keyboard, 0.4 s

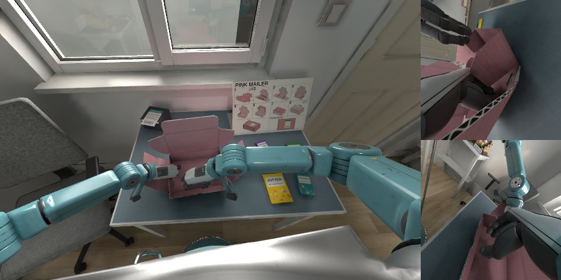R -50 557 208, -5 100 4, -100 -5 5, 32, tips 15 23 124, 21 70 125, 4 71 125. L -170 633 306, -6 86 51, -99 1 -14, 0, tips 14 -40 124, 21 -52 126, 4 -52 125. Base. Camera 655, 0 80 60, 100 0 0

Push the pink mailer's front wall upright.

R> a10 f30 s42 i1 e3 j3 x5 thumb 0 4 -1 index 0 -2 0 middle 0 -3 0
